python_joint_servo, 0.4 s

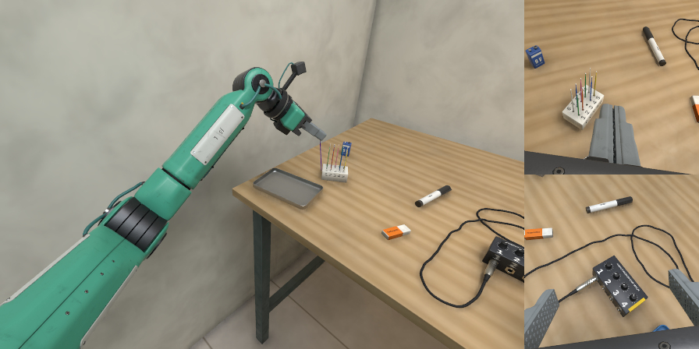R joints 35 70 -2 129 -105 84 8, 527 -377 188, 72 20 -66, 45 -86 24, 110. L joints 72 14 -36 69 -105 77 -28, 792 31 165, 34 -73 -60, -91 -42 0, 0. Torso joints 443. Camera 141 20 455, 82 20 -54, 24 -97 0
right.servo_j([0.607, 1.225, -0.029, 2.254, -1.837, 1.464, 0.137])
right.gripper.move(0.110)
left.servo_j([1.250, 0.251, -0.628, 1.203, -1.829, 1.349, -0.484])
left.gripper.move(0.000)
torso.move(0.443)

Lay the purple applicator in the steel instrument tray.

right.servo_j([0.605, 1.226, -0.028, 2.254, -1.837, 1.463, 0.136])
left.servo_j([1.130, 0.292, -0.571, 1.227, -1.682, 1.348, -0.705])
